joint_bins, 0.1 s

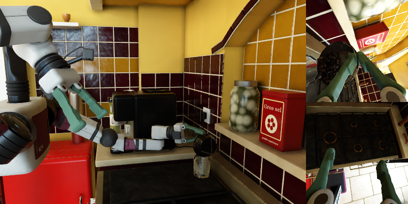R joints 43 135 125 -61 81 58, 295 -298 1297, 57 -22 -79, -36 -93 0, 100. L joints 53 10 35 -64 34 -15, 732 90 1113, 79 -61 7, -7 3 100, 1. Torso joints 793. Camera 334 -797 1409, 20 97 -16, 98 -20 0

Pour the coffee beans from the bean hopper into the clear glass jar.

128 128 128 128 128 128 255 128 128 128 128 128 128 0 128
